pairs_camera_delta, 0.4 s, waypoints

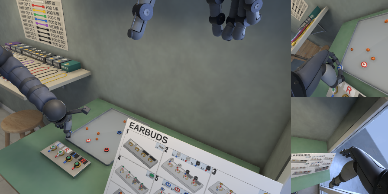R 45 -82 223, -6 87 49, 93 -13 35, 96, tips 15 -12 123, 21 106 124, 4 106 125, -13 107 122, -28 104 102. L -337 161 830, -5 87 50, 28 49 -82, 8, tips 18 -31 107, 18 -62 108, 7 -44 65, -10 -41 58, -21 -41 52. Base. Camera 618, 6 -87 -49

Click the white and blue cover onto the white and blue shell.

R: position x=+0 y=+0 z=+0 | L: position x=-48 y=+27 z=-48 rotation rx=-0.2 ry=-0.2 rz=+0.1 grip=-8 thumb thumb_x=+1 thumb_y=-3 thumb_z=-2 index index_x=+1 index_y=+5 index_z=-2 middle middle_x=+0 middle_y=+0 middle_z=+0 ring ring_x=+0 ring_y=+0 ring_z=+0 little little_x=+0 little_y=+0 little_z=+0 | base forward=+0 left=+0 turn_left=+0.0
